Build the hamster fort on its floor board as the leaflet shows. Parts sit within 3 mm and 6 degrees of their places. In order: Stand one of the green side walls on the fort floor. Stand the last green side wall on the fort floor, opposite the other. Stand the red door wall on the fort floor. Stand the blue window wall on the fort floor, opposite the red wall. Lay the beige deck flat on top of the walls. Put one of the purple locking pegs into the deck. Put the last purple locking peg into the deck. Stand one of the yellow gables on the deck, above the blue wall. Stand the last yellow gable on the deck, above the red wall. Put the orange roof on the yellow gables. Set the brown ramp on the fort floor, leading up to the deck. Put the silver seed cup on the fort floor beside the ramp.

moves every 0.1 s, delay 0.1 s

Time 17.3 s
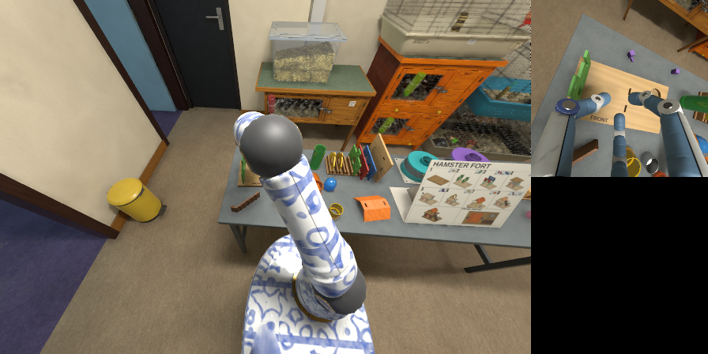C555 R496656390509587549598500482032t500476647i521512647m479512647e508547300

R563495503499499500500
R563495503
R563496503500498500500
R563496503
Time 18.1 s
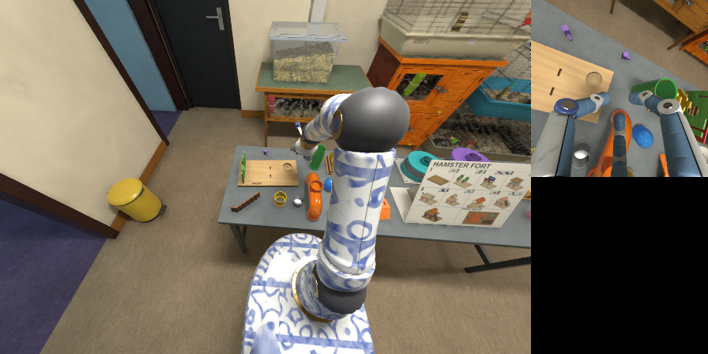C555 R549652394507587548599500486032t500476647i521512647m479512647e545542303

R565496502e550505496
R564496502500499500500e549508495
R564496503500499500500e546510494
R564496503500499500500e544513494
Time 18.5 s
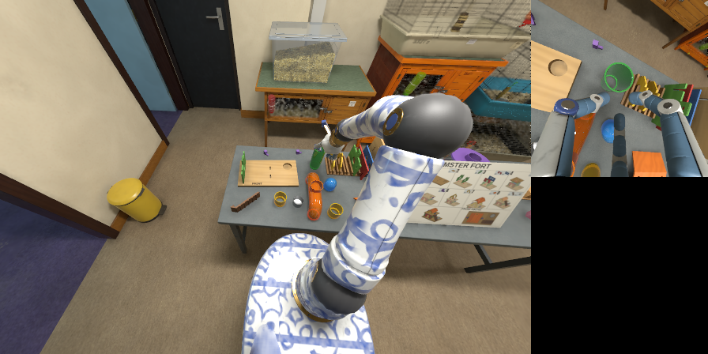C555 R575651395506587548599500488032t500476647i521512647m479512647e565545301

R564495502500498500500
R564496502
R562498503500499500500
R557502504500499500500
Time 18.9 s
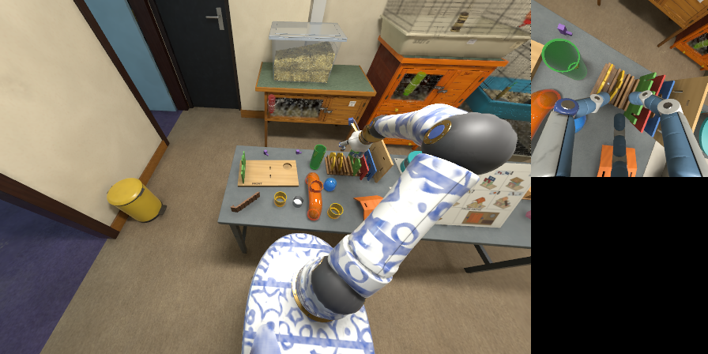C555 R602649397504588548600500491032t500476647i521512647m479512647e582553299

R541512506
R522520508
R508516506
hold
